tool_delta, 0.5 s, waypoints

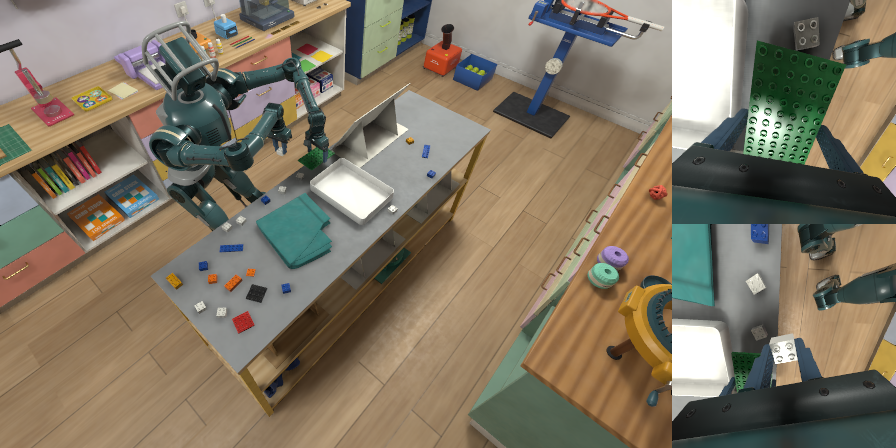R -241 1145 1289, 1 100 1, -90 1 44, 30. L -81 1235 1358, -1 100 0, -73 -1 68, 94. Base. Camera 2114, 1 80 60, 100 -1 0

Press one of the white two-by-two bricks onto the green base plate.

R500500500500500500492 L490498521500500500492 B500500500
